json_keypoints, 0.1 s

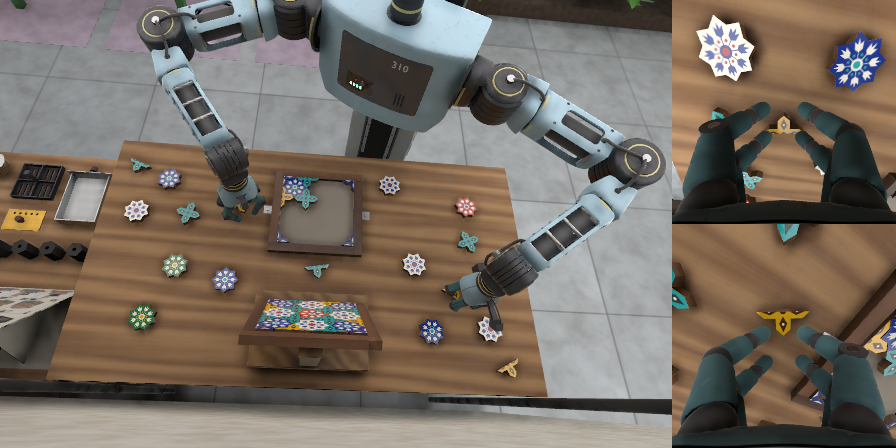R 422 -190 40, -1 0 -100, -81 59 1, 26, tips 19 -21 131, 19 21 131, -19 21 131, -19 -21 131. L 382 387 49, -1 0 -100, 56 -83 0, 27, tips 19 21 131, 19 -22 131, -19 -22 131, -19 21 131. Base. Camera 733 147 897, -41 -12 -91, -44 89 8
{"right": {"points": [422.9, -190.4, 159.8, 440.7, -203.9, 39.7, 403.2, -176.6, 40.0], "thumb": [18.6, -21.4, 131.3], "index": [18.6, 21.2, 130.8], "middle": [-18.6, 21.0, 130.8], "ring": [-18.6, -21.0, 131.0]}, "left": {"points": [382.6, 387.4, 169.2, 394.9, 367.4, 49.2, 368.6, 406.5, 49.2], "thumb": [18.6, 21.5, 131.4], "index": [18.6, -21.8, 130.9], "middle": [-18.6, -21.6, 131.2], "ring": [-18.6, 21.2, 131.3]}, "base": [0.0, 0.0, 0.000]}

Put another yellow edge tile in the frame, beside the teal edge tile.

{"right": {"points": [422.6, -190.4, 144.0, 440.2, -203.3, 23.9, 403.9, -176.9, 24.1], "thumb": [18.6, -18.5, 131.3], "index": [18.6, 19.4, 130.9], "middle": [-18.6, 19.2, 130.9], "ring": [-18.6, -18.7, 131.0]}, "left": {"points": [382.3, 387.3, 168.6, 394.8, 367.4, 48.6, 368.7, 406.3, 48.6], "index": [18.6, -21.7, 131.7], "middle": [-18.6, -21.4, 131.1], "ring": [-18.6, 20.9, 131.2]}, "base": [0.0, -0.1, 0.000]}
